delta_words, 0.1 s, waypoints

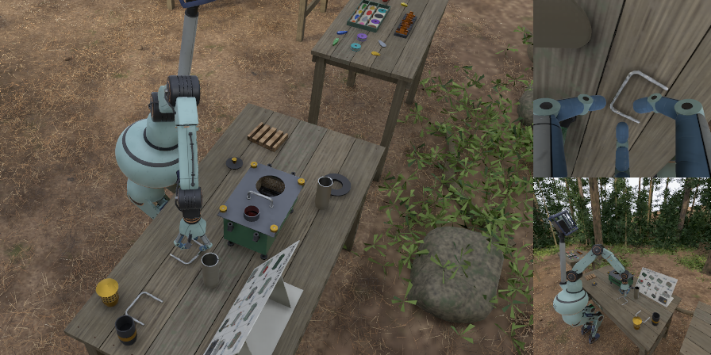R -189 1508 1126, 0 100 0, -83 0 55, 39, tips 0 -33 135, 22 13 133, -21 13 133. Base. Camera 1575, 3 71 70, 100 -5 0

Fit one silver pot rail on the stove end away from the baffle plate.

R right 0 close 8t500509497i498499500m502499500 B500500500
